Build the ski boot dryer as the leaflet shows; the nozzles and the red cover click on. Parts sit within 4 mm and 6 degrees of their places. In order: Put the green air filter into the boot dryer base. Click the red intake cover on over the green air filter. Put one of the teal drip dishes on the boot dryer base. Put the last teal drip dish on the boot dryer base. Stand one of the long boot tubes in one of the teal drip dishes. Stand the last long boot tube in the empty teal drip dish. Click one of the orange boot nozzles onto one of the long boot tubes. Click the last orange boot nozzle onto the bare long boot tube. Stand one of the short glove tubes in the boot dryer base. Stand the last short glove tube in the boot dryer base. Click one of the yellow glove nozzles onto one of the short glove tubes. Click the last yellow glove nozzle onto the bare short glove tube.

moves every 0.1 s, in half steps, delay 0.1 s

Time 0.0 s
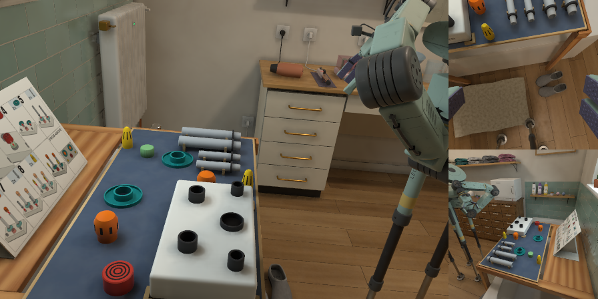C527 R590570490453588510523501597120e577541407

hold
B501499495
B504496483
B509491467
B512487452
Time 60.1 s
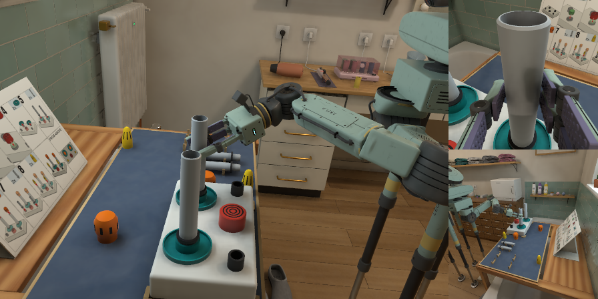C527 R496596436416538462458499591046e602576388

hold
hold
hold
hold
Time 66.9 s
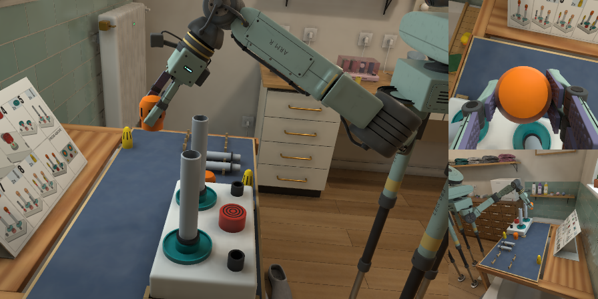C527 R473570427446584490484501599050e579561402

R588458535500492498500
R590480533500492498500
R574510525500492498500
R548530515502494498500e526516480
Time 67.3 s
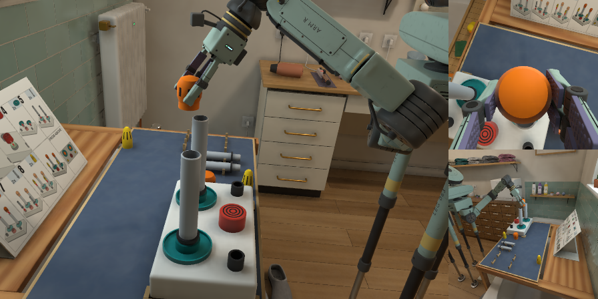C527 R491562434447584487478501597050e589554400

R520528506
R506514502
hold
hold
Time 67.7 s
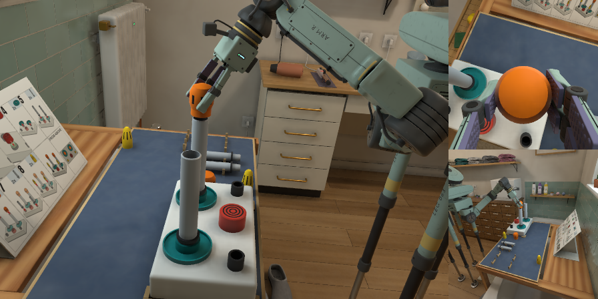C527 R495566436448584487476500597050e593557397

hold
R498504498
R498508498
R500512498
R500512500
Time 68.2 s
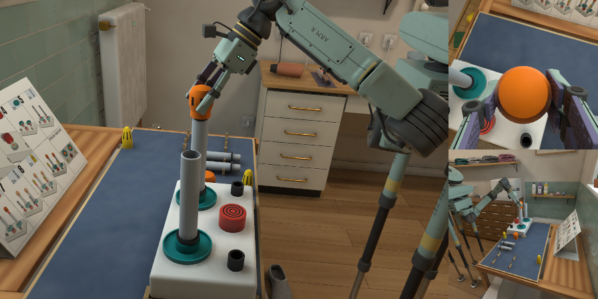C527 R495568436448584487476500597050e593557397

R500512500
R500512500
R500512498
R500512500
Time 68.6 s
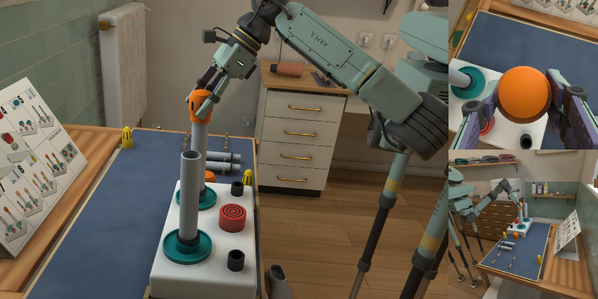C527 R495570435447584487476500597050e593559396

R500514500
R500514500500500500500
R498516498
R498518498
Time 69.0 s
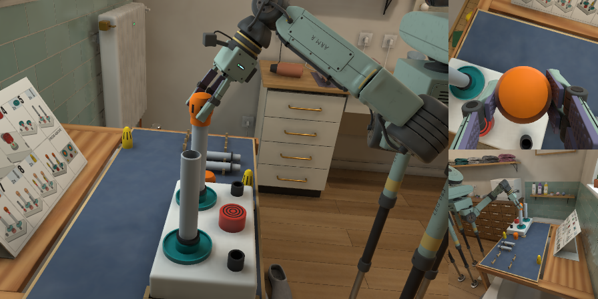C527 R495572436447584487476500597050e594559396

R496520498
R496522498
R496526498
R498502498
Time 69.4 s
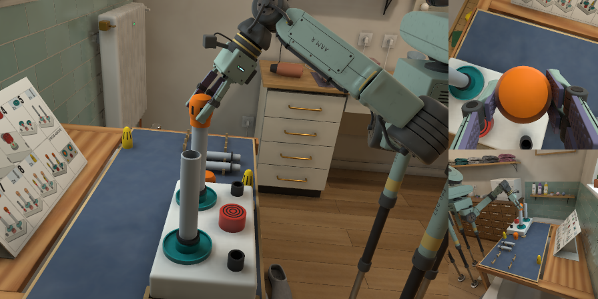C527 R495572436447583487476500597050e594560395

R498502498
hold
hold
R500502500500500500500
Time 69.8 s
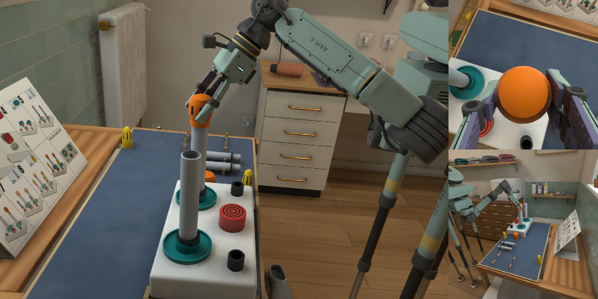C527 R495572435447584487476500597050e594560396

hold
R500502500500500500520
hold
R500500500
hold
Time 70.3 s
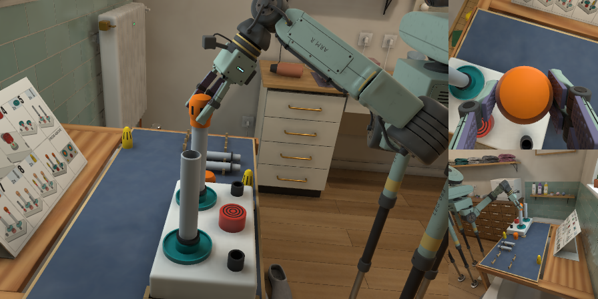C527 R495573435447584487476500597062e594560395

hold
hold
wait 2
R500480500
R500456500
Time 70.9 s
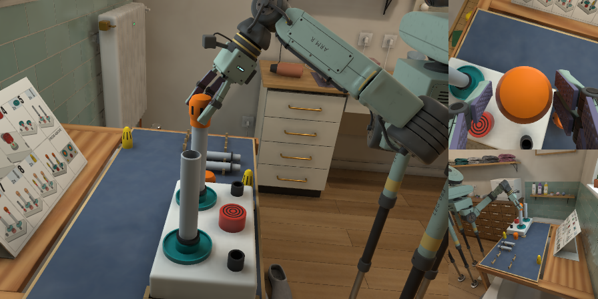C527 R495572435447584487476500597070e594559396

R504434502500500498500
R512428504500500496500
R540450513502500490500
R564480519504500482500
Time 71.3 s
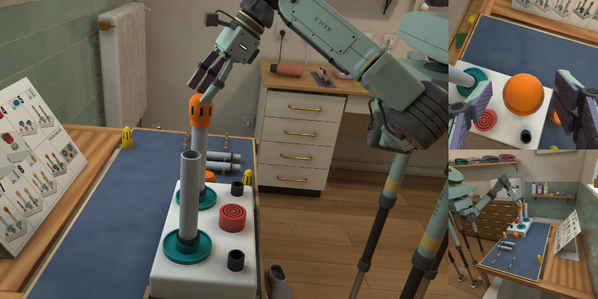C527 R497559436449585487476500597070e593552400

R566494519504500482500e504500498
R550498515504500486500e498506496
R526502508e498504498
hold
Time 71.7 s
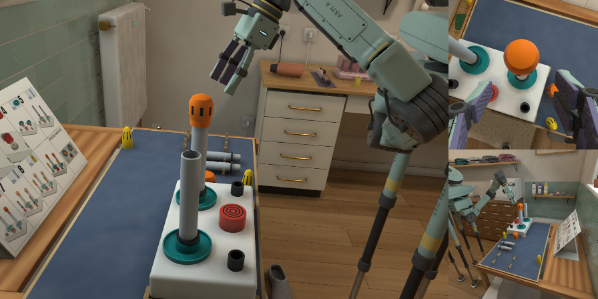C527 R509557440458590490476500597070e594551399

R502502500500500498500
hold
hold
Re486512500
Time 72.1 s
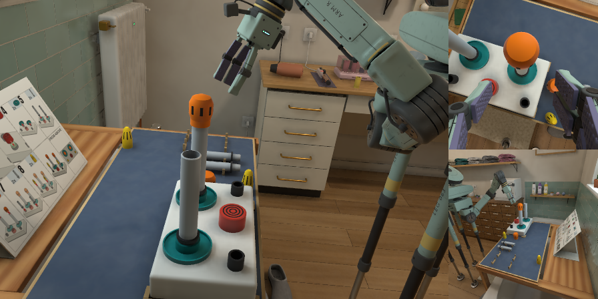C527 R510557440459591490476500597070e594551399

Re478522498
hold
hold
hold
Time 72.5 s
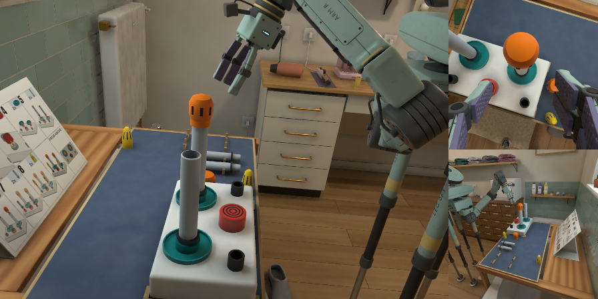C527 R510557440459591490476500597070e591554399

hold
hold
B493496500
B480488500
B467481500
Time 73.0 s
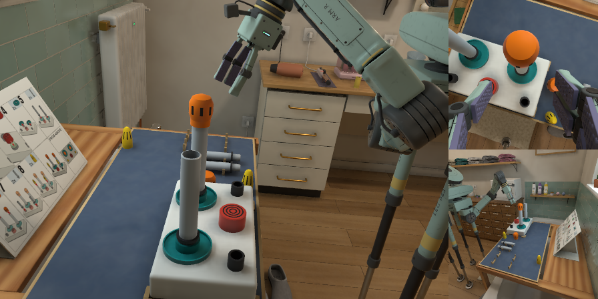C527 R511558440460591490476500597070e592554400

B462478500
B466481500
B478487500
hold
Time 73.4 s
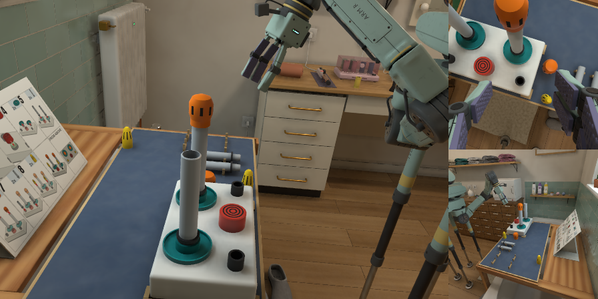C527 R527557449459591490476500597070e607554407

hold
hold
hold
hold
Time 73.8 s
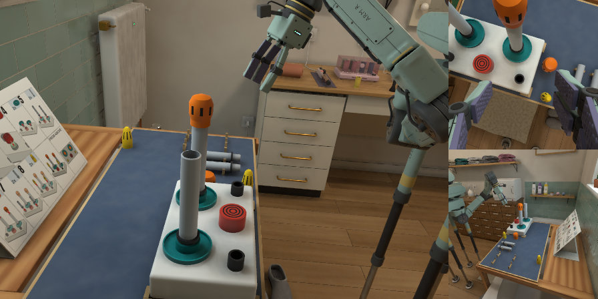C527 R527557449459591490476500597070e609554408

hold
hold
hold
R484510512500492502500
R466526526498484504503
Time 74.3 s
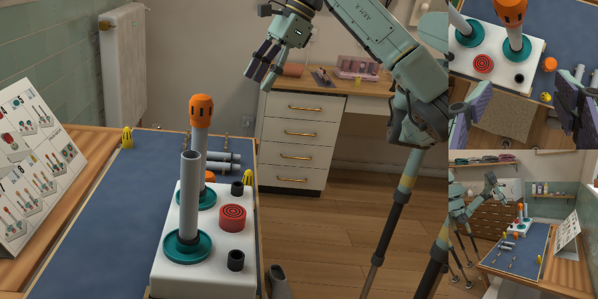C527 R527557449459591490476500597070e609554408

R454556533498478506500
R452582531498474506504
R454594529498472504500
R454600529498472504500
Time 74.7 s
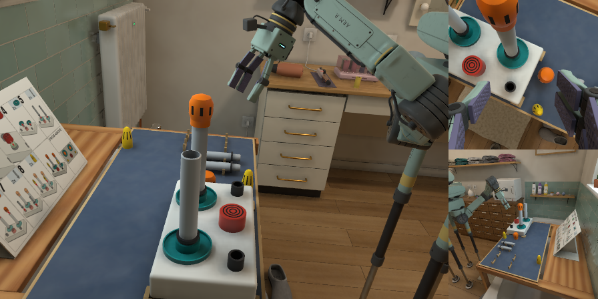C527 R517571455459589481459500591074e601555411

R456600529500472504500
R458600529500472504500e448528519
R460604529498472504503
R462606527498474502500
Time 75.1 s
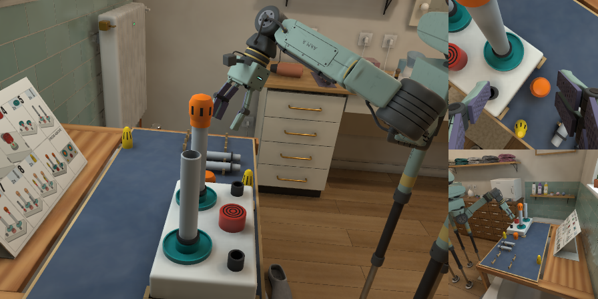C527 R509589461461588473443500582074e594558414

R468606524498476502500
R476602520498480504500
R484592514498486504500
R492568508500492502500
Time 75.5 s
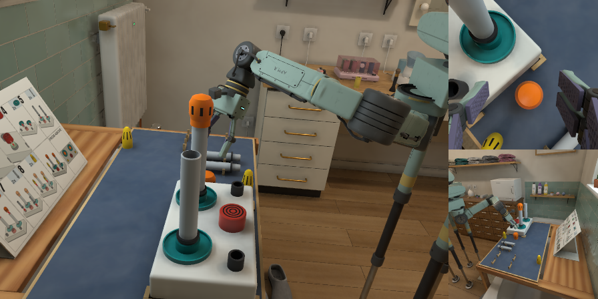C527 R502614466465587464428500569077e581567420

R498536504
R500512502
hold
hold
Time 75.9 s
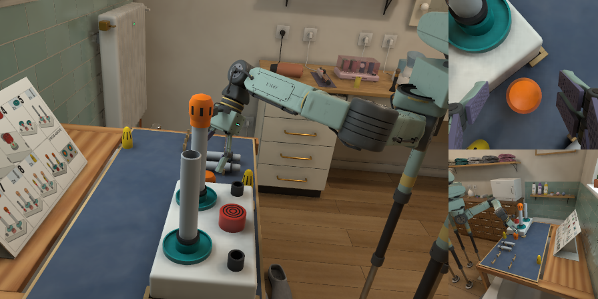C527 R501621467466586463427500568077e580569420

R500522500500500500497
R500548500500500500495
R498566500
R498564500500500500500
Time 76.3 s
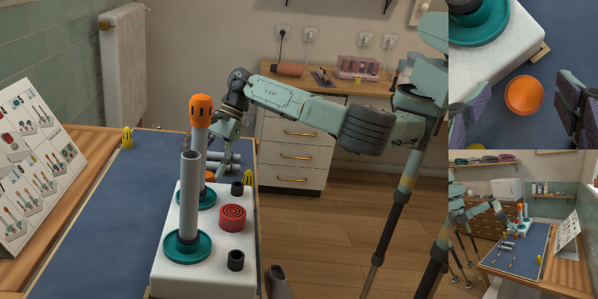C527 R501628467466586463426500568072e580571420

R500552500
R502536500500500500468
R500518500
R500508500
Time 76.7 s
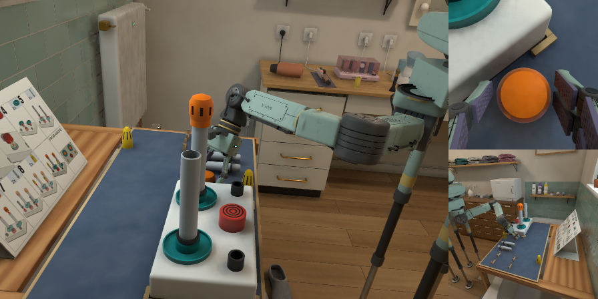C527 R501638467466586463426500568062e578577420

hold
hold
hold
R502472500
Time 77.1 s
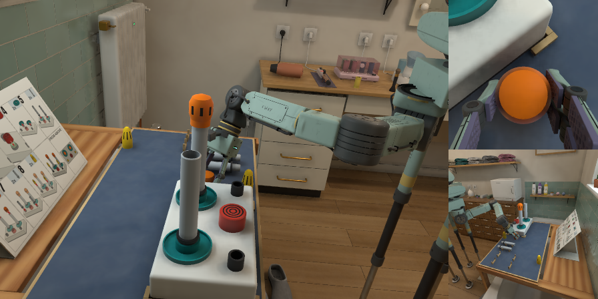C527 R501638467466586463426500568049e578577420

R504442500
R510414500500504500500
R516400500500508500500
R522394498500510500500
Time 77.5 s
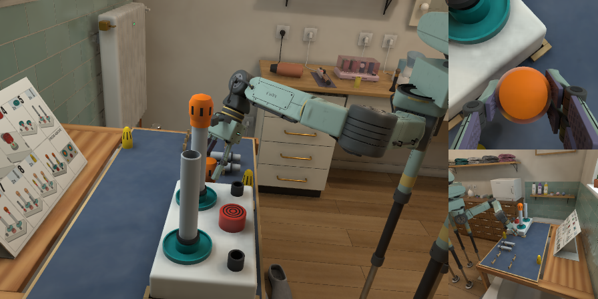C527 R503622467465586464429500570048e582569419

R522394496500512498500
R522396484500512498500e534464488
R522398472500512500500
R523402456500514500500
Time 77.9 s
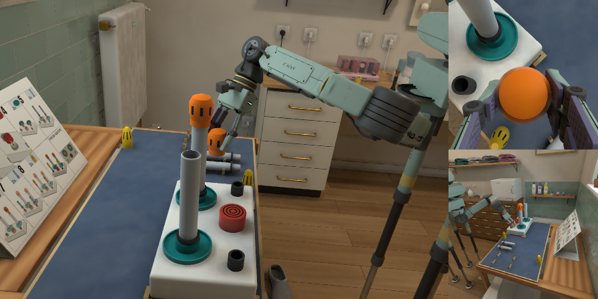C527 R508599464462587468435500576048e590560416

R521408448498514500500
R519412438498514500500
R519414432500514500500
R519420430500514500500
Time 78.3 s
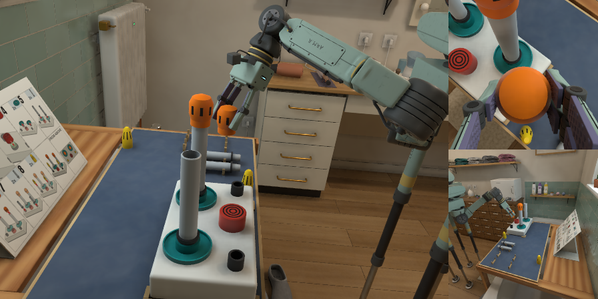C527 R512582453459586471443500582048e598556412

R517422426500514500500
R513426422500514500500
R509432418498514500500
R501438414498514500500
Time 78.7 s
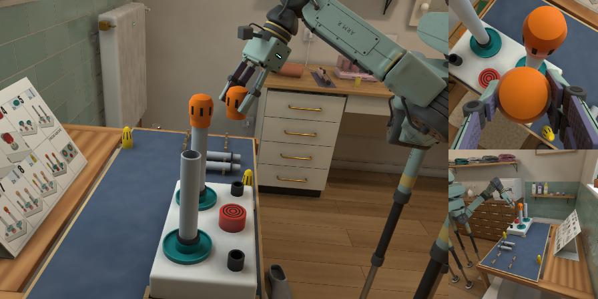C527 R515564435456587477454500589048e610554408

R491446410500512500500
R475462406500510502500
R461478403498510502500
R447500409
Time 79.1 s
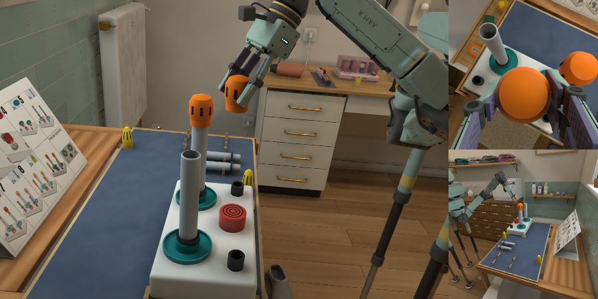C527 R511555415454587481462499592048e610554408

R437516417498504502500
R431532421
R435540427
R447544443498500500500
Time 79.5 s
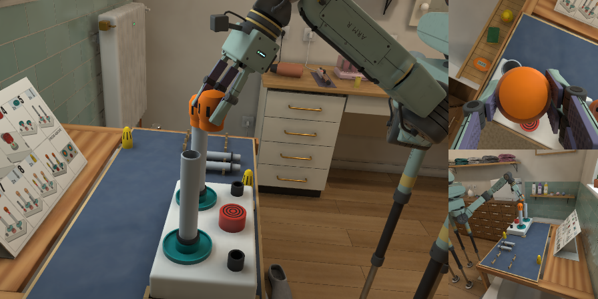C527 R498560398454587482463499593048e602557410

R463542463
R480528484
R494510496498500502500
hold
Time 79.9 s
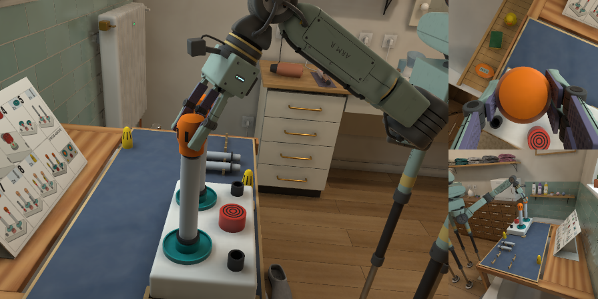C527 R493566393453587482464500593048e599560410

hold
hold
R500506502
R500508504502500500500
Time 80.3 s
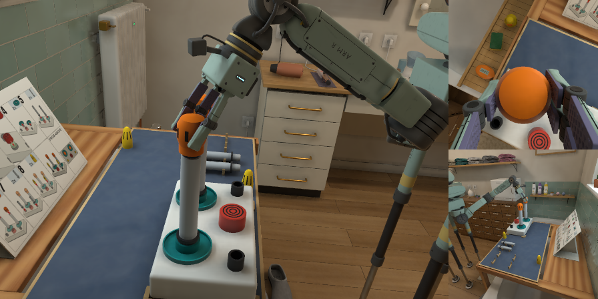C527 R493567393453586481464500593048e599560410

R500510502
R500512502
R500512500
R500512500
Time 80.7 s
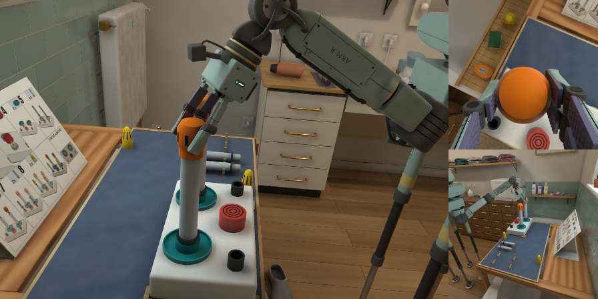C527 R493569393453586482464500593048e599561409

R500512500e500514494
R500512500
R500514500
R500514498
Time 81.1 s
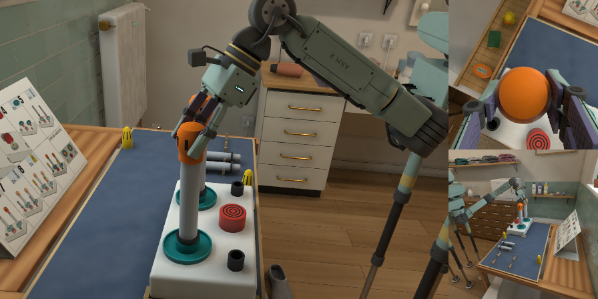C527 R493571393453586482464500593048e600563408

R498518498
R498520498
R498522498
R496522498
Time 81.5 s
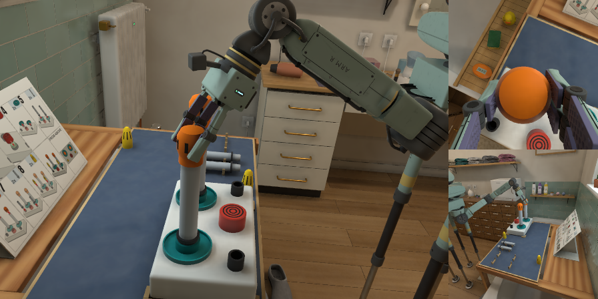C527 R493572393452586482464500593048e600564407

R496528496
R494530496
R498504498
hold
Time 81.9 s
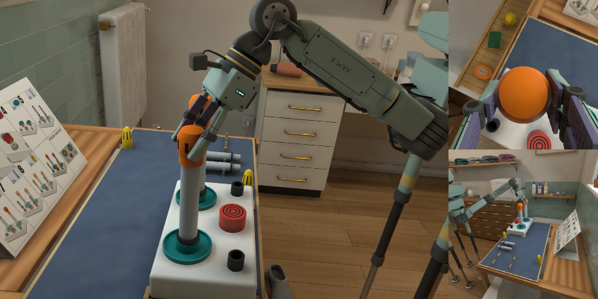C527 R493572393452586481464500593049e600564407

hold
R500504500500500500500
hold
hold
R500502498500500498521
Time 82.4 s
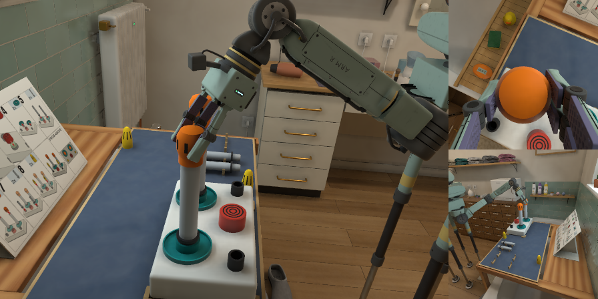C527 R493572393453586482464500593048e600564408

hold
R498500500
hold
R500498500
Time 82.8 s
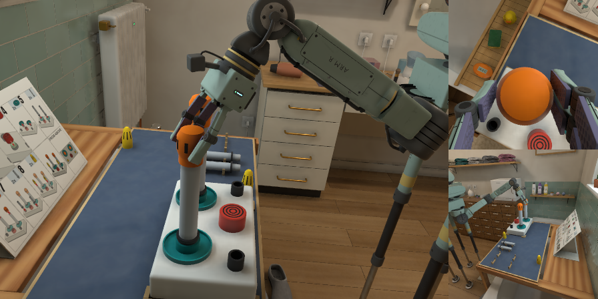C527 R492572393453586482464500593068e600564408

hold
hold
hold
R500472500
R502444504
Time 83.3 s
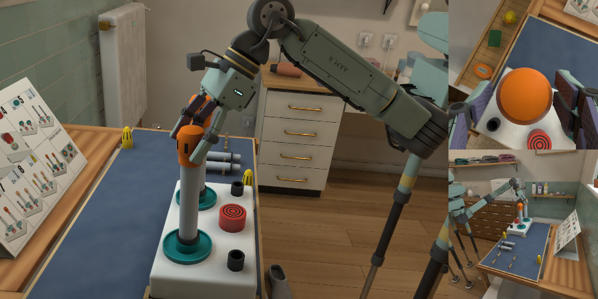C527 R493572393453587482464500593070e599563409

R514424522502502498500
R527424542502506496500
R541432563502506492500
R549448579504508490496
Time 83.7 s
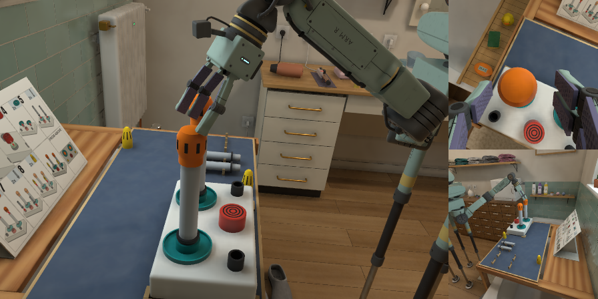C527 R496556399454588484466500594070e599553414

R549472593504510486500
R545498597504512482493
R537522599506512478500
R529542598508512476497
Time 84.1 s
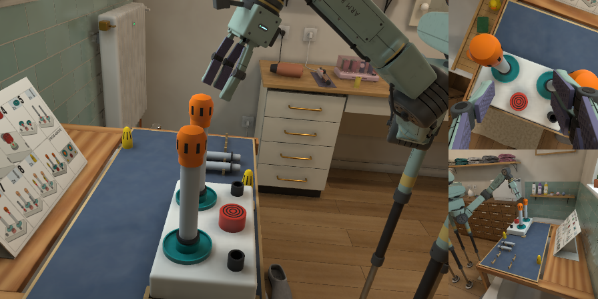C527 R505551416461592488472500596062e600550415

R519558594506512476500
R513568590506514476500e464528505
R509574584506514474500
R505576582506512476496e464522511
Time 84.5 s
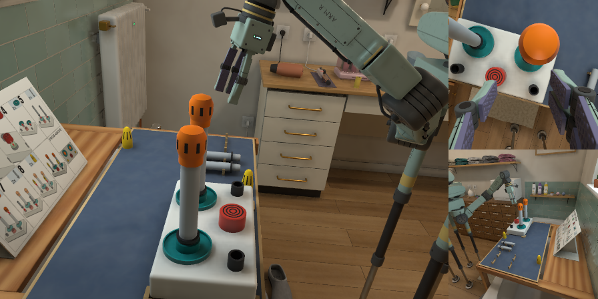C527 R510564438478598496482500598059e594555416

R503578582504512476500e464520515
R503576578502512476497e464516519
R501580578502512476500e460518523
R499580578502510476497e460524525
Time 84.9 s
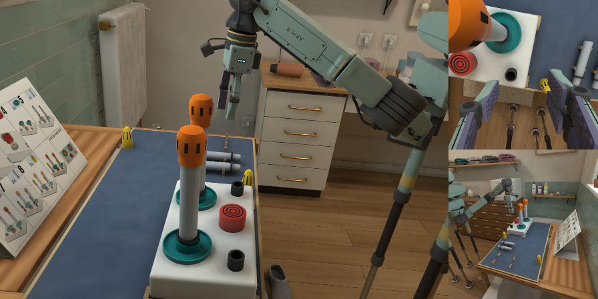C527 R511580455496600499491501600053e586559420

R499578576502510478500e460512531
R497576576502510478500e457512537
R495576576502510478500
R491580576502508478500e447524549
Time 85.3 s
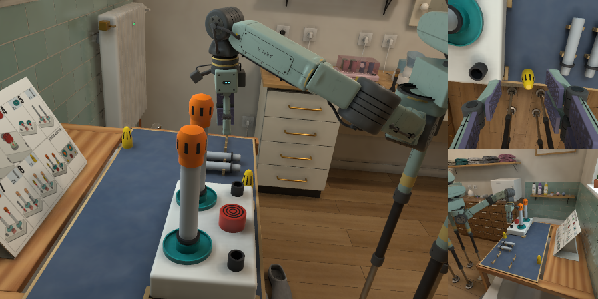C527 R511597472513599500498500600050e576563428

R487582576500508478500e449520557
R485578572500506480497e445528563
R483582570500506480497e449530567
R483584564500504482500e455528567
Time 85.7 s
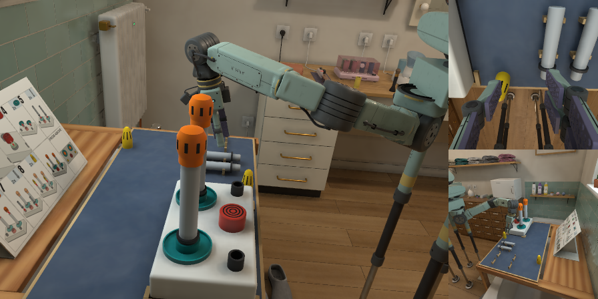C527 R508612486527596499503500600049e567567438

R487572548500504488500
R492558530500502494500
R496532512
R498510504500500500500
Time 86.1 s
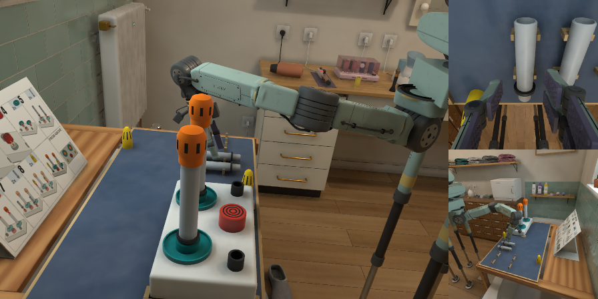C527 R506628496537593498506500600047e559573449

hold
hold
R500516498
R500532498
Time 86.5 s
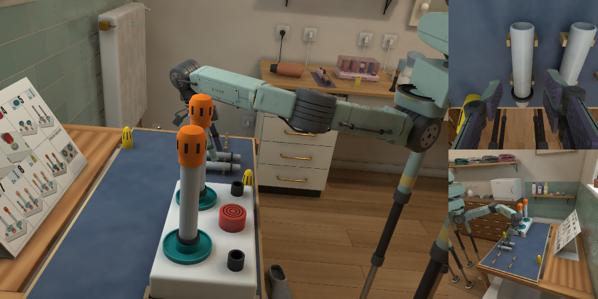C527 R505629497537593498506500600047e559574450

R500542498
R500540500500500500497
R500534500
R500524500500500500474
